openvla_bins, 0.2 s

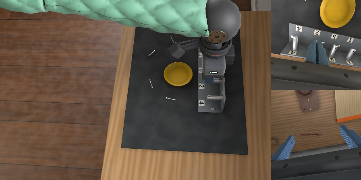R 143 430 335, 9 51 86, 9 -86 50, 110. L 184 -33 877, 10 50 86, 9 -86 49, 3. Camera 804, -9 -51 -86

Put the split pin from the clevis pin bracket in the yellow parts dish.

128 128 128 128 128 128 255 128 127 126 128 128 128 0
